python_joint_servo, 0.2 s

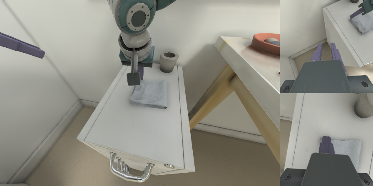R joints 81 30 -113 95 53 -74 119, 405 -191 29, 33 -28 -90, -65 -76 0, 0. L joints 83 35 -91 76 110 -47 -38, 468 49 158, 25 -62 -74, -93 -37 0, 22. Torso joints 384. Head -32 48. Camera 167 -41 248, 57 -35 -74, -53 -85 0
right.servo_j([1.408, 0.529, -1.978, 1.649, 0.927, -1.284, 2.069])
right.gripper.move(0.000)
left.servo_j([1.443, 0.611, -1.597, 1.325, 1.917, -0.820, -0.657])
left.gripper.move(0.022)
torso.move(0.384)
head.move(-0.556, 0.837)

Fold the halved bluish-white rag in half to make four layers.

right.servo_j([1.373, 0.493, -1.978, 1.583, 0.909, -1.257, 2.063])
